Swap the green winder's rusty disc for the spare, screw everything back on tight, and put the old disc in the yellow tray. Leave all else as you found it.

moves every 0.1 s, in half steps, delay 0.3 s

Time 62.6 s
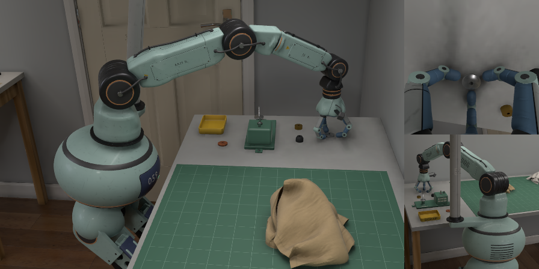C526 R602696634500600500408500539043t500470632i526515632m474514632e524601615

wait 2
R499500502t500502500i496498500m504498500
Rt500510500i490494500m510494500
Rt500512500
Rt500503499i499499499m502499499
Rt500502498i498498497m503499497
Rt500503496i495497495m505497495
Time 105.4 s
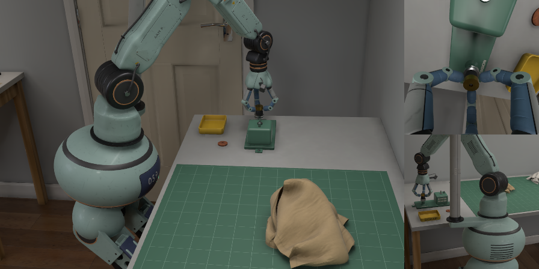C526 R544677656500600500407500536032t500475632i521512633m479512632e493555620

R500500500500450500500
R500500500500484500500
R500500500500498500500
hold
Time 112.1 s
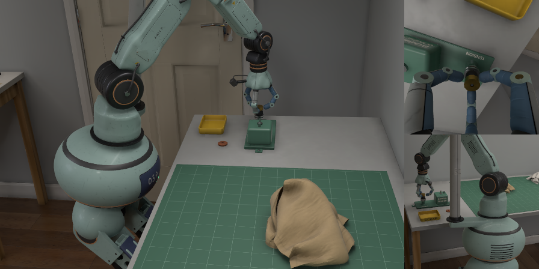C526 R544677656501600500526500597032t500476633i520512632m479512632e493555620

R500500500498392499500
R500500500500406500500
R500500500500424500500
R500500500500458500500
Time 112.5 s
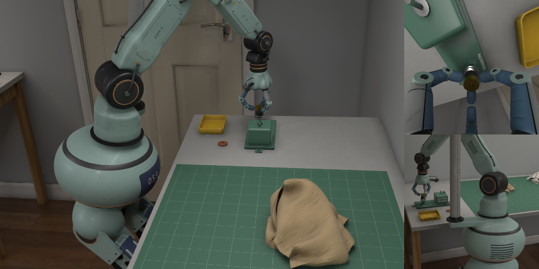C526 R544677656500600500438500578032t500476633i520512632m479512632e493555620

hold
hold
hold
R500500500500502500500t500505500i496498500m504498500
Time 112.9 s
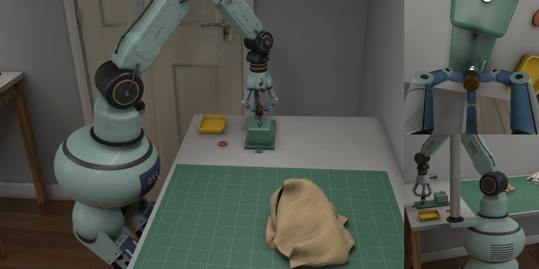C526 R544677656500600500410500543032t500476633i520512632m479512632e493555620

R500500500500506500500
R500500500500514500500t500505500m504498500
R500500500500528500500t500499500i496498500m504498500
R500500500500560500500i501500500m504498500
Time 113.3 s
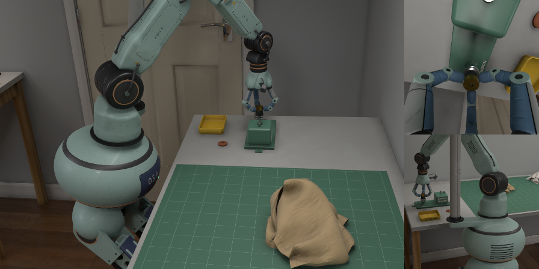C526 R544677656500600500410500544029t500478633i519511632m480511632e493555620

R502500501500592500500t500502498i496498498m503498498
R502500501500606500500t500508496i491495494m509494494
R501500498500610500500t500512493i485492489m513491489
R501500498502608501500t500511493i485492489m514490489
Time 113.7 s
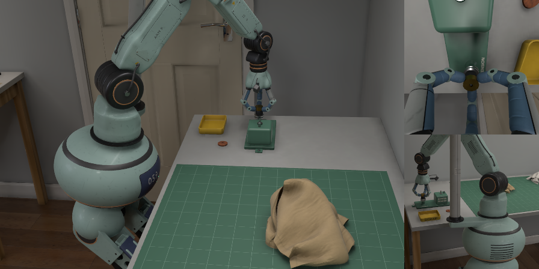C526 R544677656500600500430500572025t500478633i517510633m484511633e493555620

R501500498502608501500t500510494
R501498498500610500500
R498498499500610500500
R498498499502610501500m512490490
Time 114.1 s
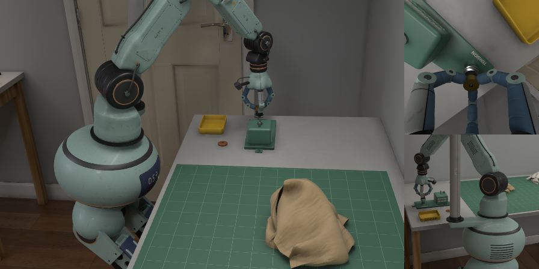C526 R545678656500600500516500599020t500481631i515509631m486511631e493555620

R498498499502608501500
R498498499500608500500
R498498499500610500500
R498498499502610501500
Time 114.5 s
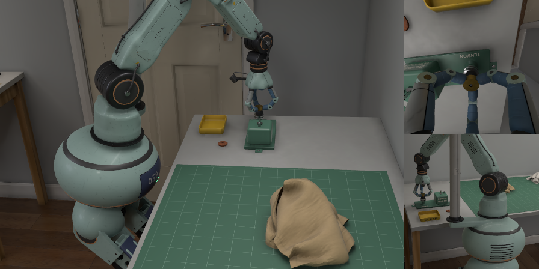C526 R545678656500600500578500563020t500481631i515509631m486511631e493555620

R498498499503608500500
R498498499501588498500
R498498499500564500500
R497498500500554500500
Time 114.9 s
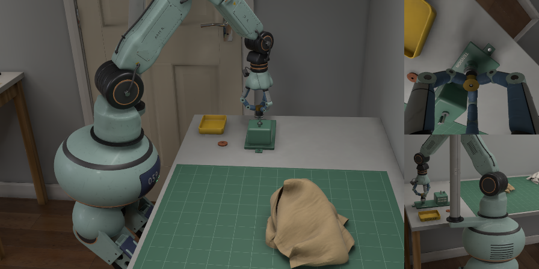C526 R545678656500600500599500485020t500481631i515509631m486511631e493556620

R497498500500552500500
R497498500500552500500
R499498502500552500500
R499498502500552500500
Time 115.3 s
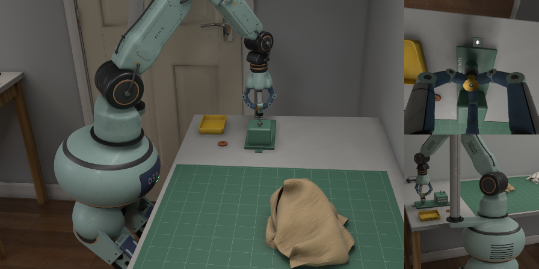C526 R545678656500600500577500436020t500481631i515509631m486512631e493555620

R499498502500552500500m511488491
R499498502500552500500
R499498502500550500500
R499498502500538500500
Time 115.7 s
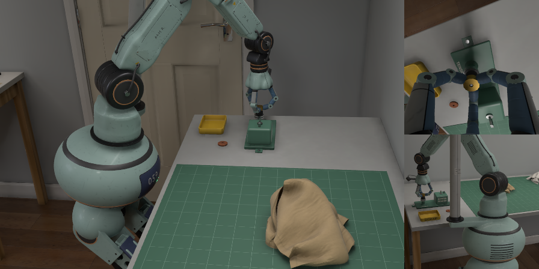C526 R545678656500600500550500413020t500481631i516508631m487512631e493556620

R500498500501526498500i484495490m509486491
R502498501501520498500
R500498503500518500500
R500500500500496500500
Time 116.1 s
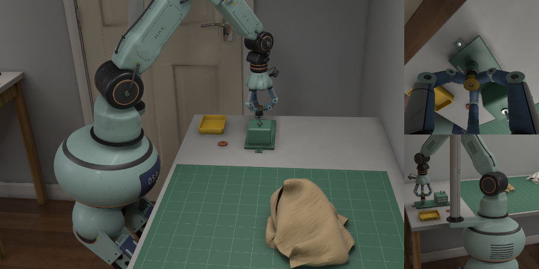C526 R544678656500600500520500402020t500481632i517507631m488513631e493556620

Ri483496489m507485491
hold
hold
hold
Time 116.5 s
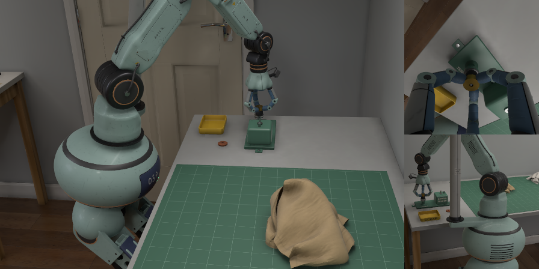C526 R544678656500600501517501401020t500481632i516507631m487512631e493555620

Rt500507496i489497494m507493495
Rt500502499i497499499m502498499
Rt500498500i501501500m499500500
Rt500496500i503502500m497501500
Rt500493500i505504500m493502500
Rt500489501i509507500m487504500
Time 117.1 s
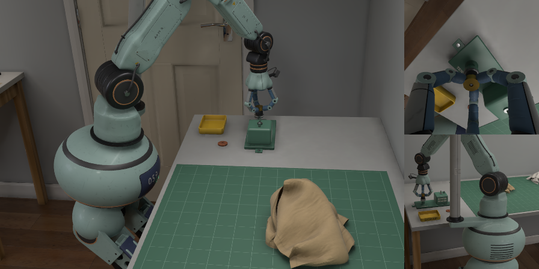C526 R544678656500600501517501401022t500480632i517508632m487513632e493555620

Rt500493501i507506501m488503501
Rm493501501
R500494500
R500480500m500499500
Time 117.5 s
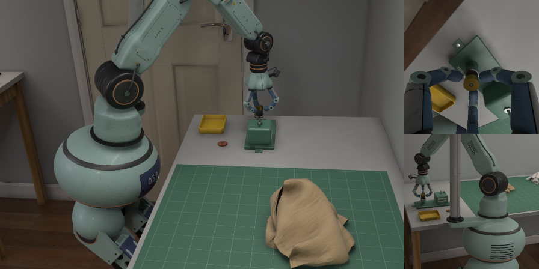C526 R544678656500600501517501401038t500471632i524513632m479515632e493555620

R495466496500498500500m500499500
R482454485500492500500
R462458468500486500500
R440488450500478500500
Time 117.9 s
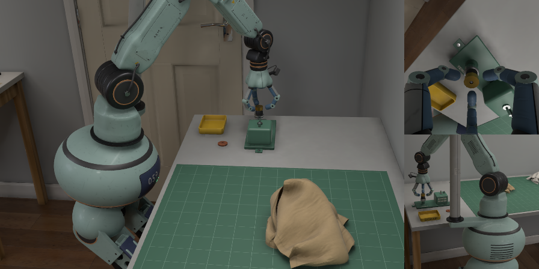C526 R544675656500600501517501401045t500469633i526515633m474516632e492554619

R428518440499472502500
R423528436499468502500
R423530436499468502500
R423532433497470500500
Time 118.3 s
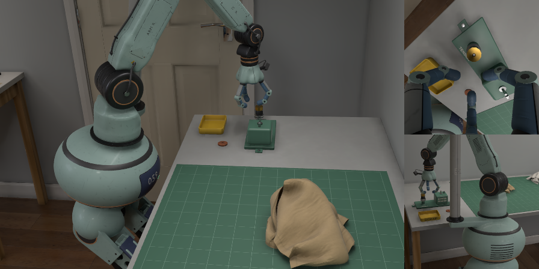C526 R534670648500600501530501405045t500470633i526515633m474515632e484547613

R429538441498474499500
R445552454500478500500
R462562468499484502500
R482554485499492502500
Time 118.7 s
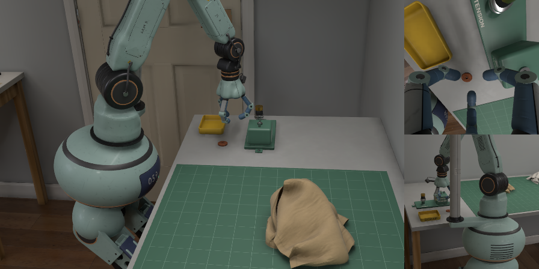C526 R517677633501600500551500414045t500470633i526515633m474515632e477543607

R494536495
R497518497
hold
hold
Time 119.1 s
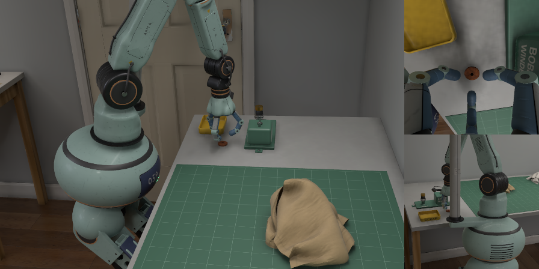C526 R510689627500600500560500420045t500470633i526515633m474515632e484546608

hold
R502502501
R502506501
R501508498
R501508498
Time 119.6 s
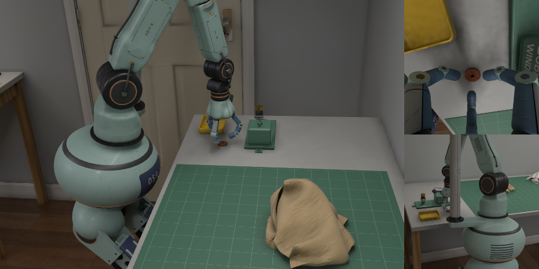C526 R510690627500600500560500420045t500470633i526515633m474515632e484547608

R500508500
R500508500
R500508500
R500508500
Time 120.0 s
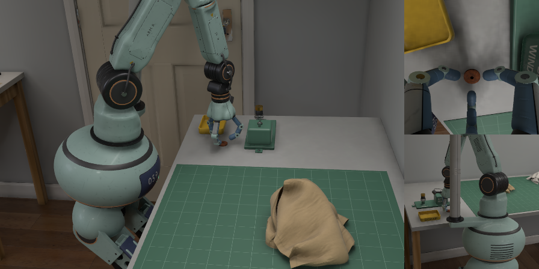C526 R510692627500600500560500420045t500470633i526515633m474515632e486548609

R500510500
R500510500
R500508500
R500508500
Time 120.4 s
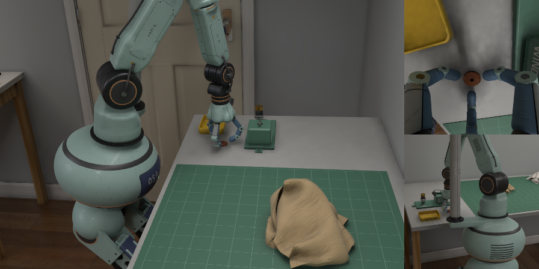C526 R510693627500600500560500420045t500470633i526515633m474515632e487549609

R500508500
R500508500
R500500500t500498500i499500500
Rt500501500i496498499m503498499
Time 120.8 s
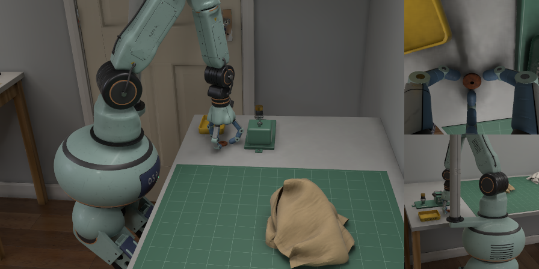C526 R510695627500600500560500420045t500470633i526515633m474515632e489550610

Rt500505498i493496497m507496497
Rt500507497i492495496m508495496
hold
Rt500503499i497498499m503498499
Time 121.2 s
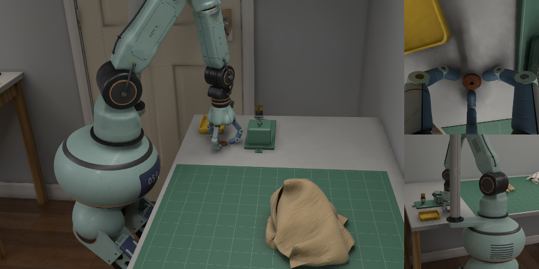C526 R510696627500600500560500420040t500470632i523514631m476514631e490550610

Rt500495503i507504504m493505504
Rt500494503i509505504m491506504
Rt500494503i509505504m491506504
Rt500498500i503502501m497502501
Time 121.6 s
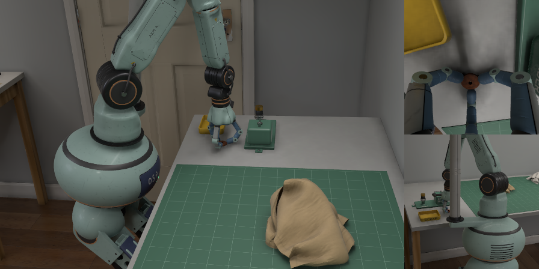C526 R510696627500600500560500420029t500475630i519511629m481511629e490550610

Rt500499500
hold
Rm500499500
Rt500501500
hold
Rm501499500
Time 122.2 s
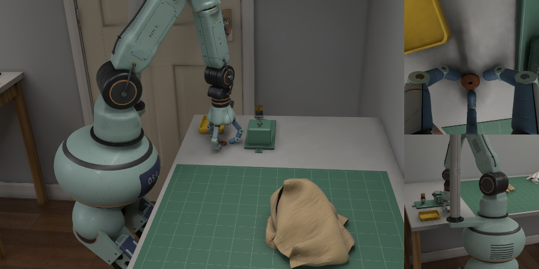C526 R510695627500600500560500420044t500470633i526515633m474515633e489550610

hold
hold
hold
Ri499500500
hold
Rm500501500
hold
hold
hold
hold
hold
hold
Ri500500499
hold
hold
Ri500500501
Rm499500500
hold
hold
hold
hold
Ri501500500
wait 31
R500498500
hold
hold
hold
hold
